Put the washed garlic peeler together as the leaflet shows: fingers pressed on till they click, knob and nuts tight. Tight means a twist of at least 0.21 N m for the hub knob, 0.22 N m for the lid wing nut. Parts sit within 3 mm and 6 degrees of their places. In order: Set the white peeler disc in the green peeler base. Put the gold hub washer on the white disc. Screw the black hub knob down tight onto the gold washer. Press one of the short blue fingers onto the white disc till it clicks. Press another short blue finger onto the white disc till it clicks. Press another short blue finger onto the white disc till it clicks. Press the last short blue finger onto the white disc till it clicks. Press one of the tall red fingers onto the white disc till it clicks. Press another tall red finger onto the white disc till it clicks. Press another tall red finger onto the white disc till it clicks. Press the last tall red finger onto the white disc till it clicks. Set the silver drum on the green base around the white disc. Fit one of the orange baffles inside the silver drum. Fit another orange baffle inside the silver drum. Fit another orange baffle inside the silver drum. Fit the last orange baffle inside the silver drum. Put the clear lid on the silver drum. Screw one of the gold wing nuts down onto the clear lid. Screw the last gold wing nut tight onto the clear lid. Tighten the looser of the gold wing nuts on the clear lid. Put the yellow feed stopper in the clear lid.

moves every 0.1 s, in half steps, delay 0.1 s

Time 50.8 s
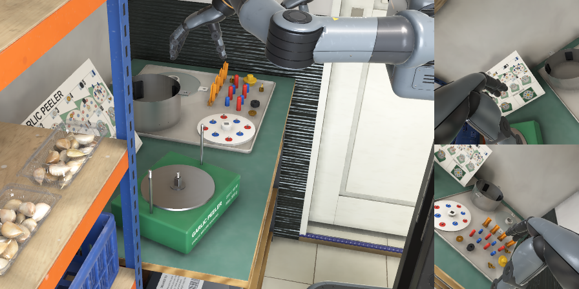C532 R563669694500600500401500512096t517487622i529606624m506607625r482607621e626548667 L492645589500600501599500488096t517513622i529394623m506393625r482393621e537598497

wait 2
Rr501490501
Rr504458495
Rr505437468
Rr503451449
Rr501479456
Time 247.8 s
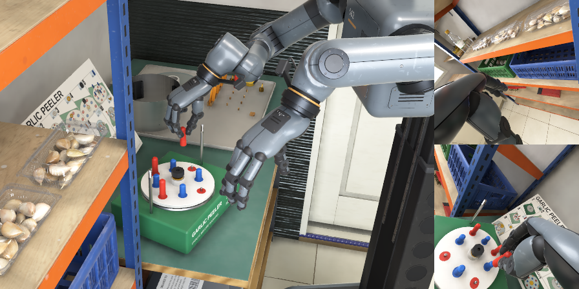C532 R486684552494600500410494457004t517537623i524557624m506557624r486543556e541661646 L520640447500600501581500559096t517513622i529394623m506393625r482393621e629579451

R548526421498472502500e489506465
R529530451498484500500
R513526478498492500500
R503516495t504529487i499485494m500482490
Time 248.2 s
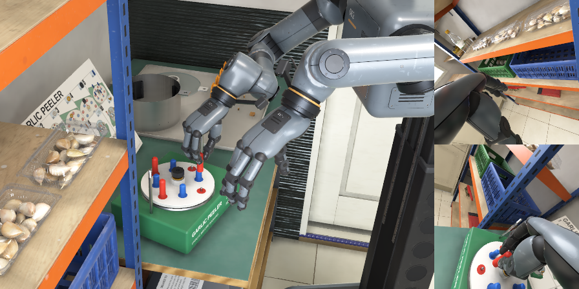C532 R496690535493600498421493439004t517537623i524557624m506557624r486543556e539663638 L520640447500600501581500559096t517513622i529394623m506393625r482393621e629579451

Rt503522491i499489495m500485492
R500502502
hold
hold
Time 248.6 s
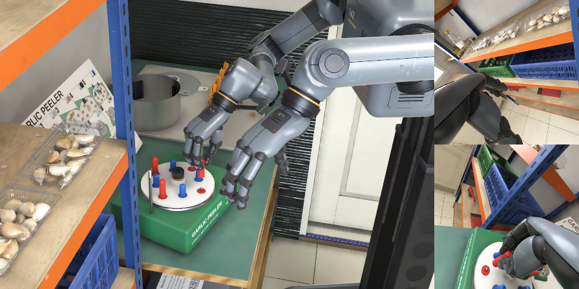C532 R496692534493600497422493438005t517536623i524558624m506557624r486543556e539664638 L520640447500600501581500559096t517513622i529394623m506393625r482393621e629579451

hold
R500520502
R501540504502500500500
R502542502
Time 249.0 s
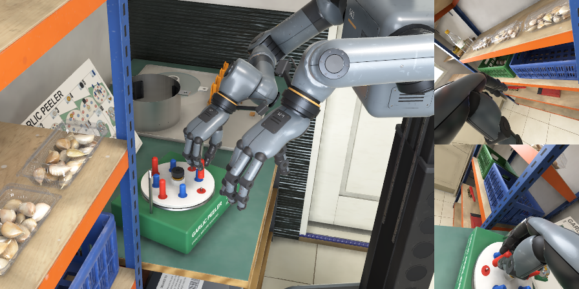C532 R496694534493600497422493438005t517536623i524558624m506557624r486543556e540664638 L520640447500600501581500559096t517513622i529394623m506393625r482393621e629579451

R500534500
R500528500
R500522500
R500520500
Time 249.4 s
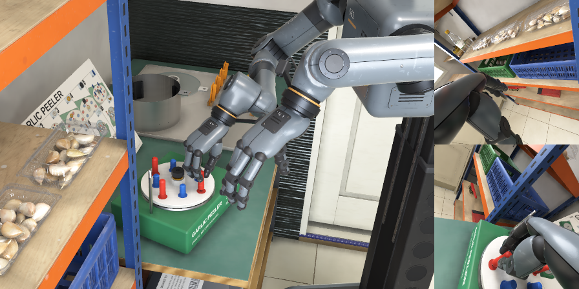C532 R496702535493600498422493438005t517536623i524558624m506557624r486543556e542667638 L520640447500600501581500559096t517513622i529394623m506393625r482393621e629579451

R500518500500500502500
R500524502t503526489i499487495m500484491
R498532502t503529487i499486494m500482490
R498532502t504534484i499484494m500484492
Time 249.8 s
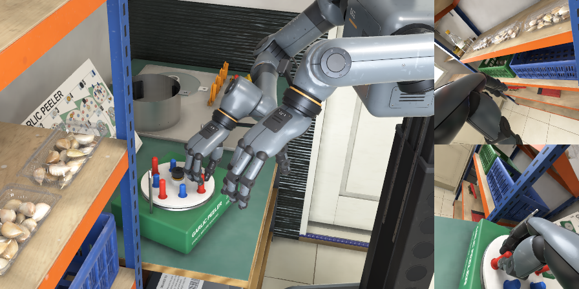C532 R496704535491600497422491438005t517536623i524557624m506557624r486543556e544667638 L521639447499600500581500559096t517513622i529394623m506393625r482393621e629579451

R498530502503500497500t505534483
R498524502
R498514502
R498506502
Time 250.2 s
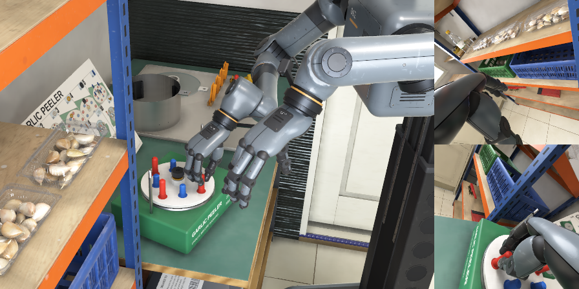C532 R496704535491600497422491438004t517536623i524557624m506557624r486543556e543667638 L521640447499600500581500559096t517513622i529394623m506393625r482393621e629579451

R498498502
R498498502
R498498502
hold
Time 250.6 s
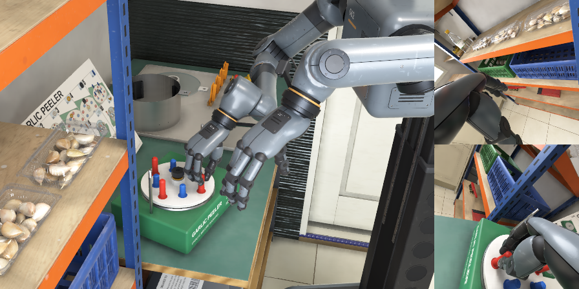C532 R496704535493600498422493438004t517537623i524557624m506557624r486543556e543667638 L520640447500600501581500559096t517513622i529394623m506393625r482393621e629579451

hold
R498482502 L498500502
R497466503e485486503
R496454501t504532484i499483492m500482490
R502456502
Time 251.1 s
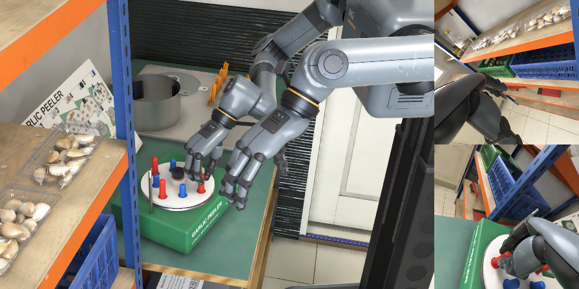C532 R496702535493600498422493438004t517537623i524558625m506558625r486543556e542666638 L520640447500600501581500559096t517513622i529394623m506393625r482393621e628579451

R503478503t503526488i499487494m500485492
R500490500t503523491i499489496m500487494
R498498498 L500502498
Rt503523490
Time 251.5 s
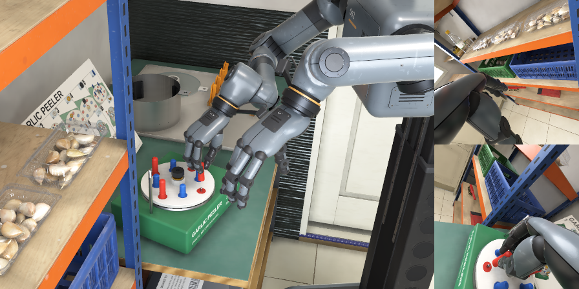C532 R496695535493600498422493438005t517537623i525558624m506558625r486543556e540665638 L520640447500600501581500559096t517513622i529394623m506393625r482393621e628579451

hold
R502500500
R502502500
R502512500499500504500
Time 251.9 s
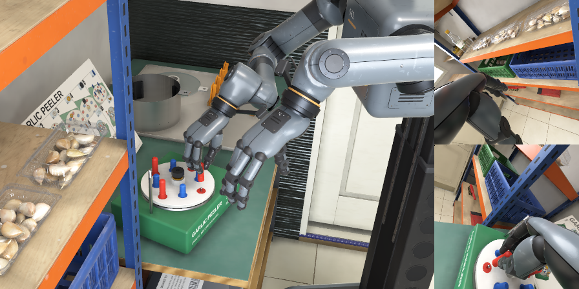C532 R496695535493600498422493438005t517537623i525559625m506558625r486543556e540665638 L520640447500600501581500559096t517513622i529394623m506393625r482393621e629579451

R504524501498500508500
R504528501
R502524500498500502500
R500514500
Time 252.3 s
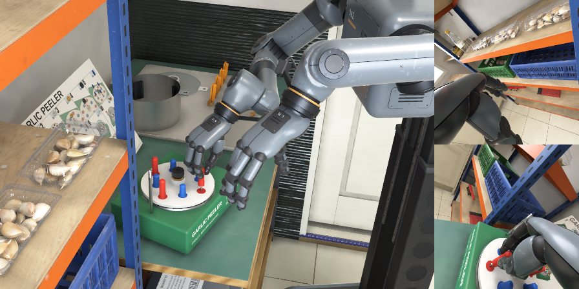C532 R496699535489599497422490438005t517537623i525559625m506558625r486543556e542666639 L520640447500600501581500559096t517513622i529394623m506393625r482393621e629579451

R498508502
hold
R502502502
R504502501
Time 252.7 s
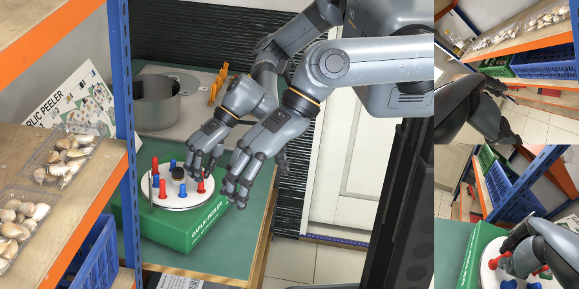C532 R496702535489599496422489438005t517537623i525559625m506558625r486543556e543667639 L520640447500600501581500559096t517513622i529394623m506393625r482393621e629579451

hold
R502502498
R501502496
R498502498
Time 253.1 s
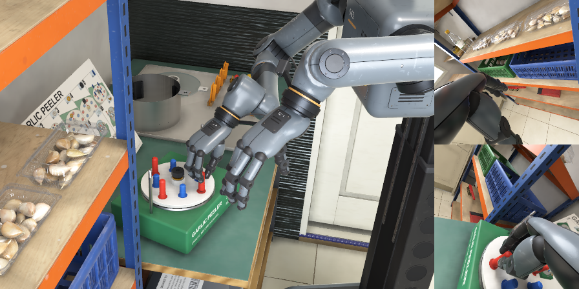C532 R497702535489599496422489438005t517537623i525559625m506558625r486543556e544667639 L520640447500600501581500559096t517513622i529394623m506393625r482393621e629579451

hold
R498502502
R500502502
R500502502
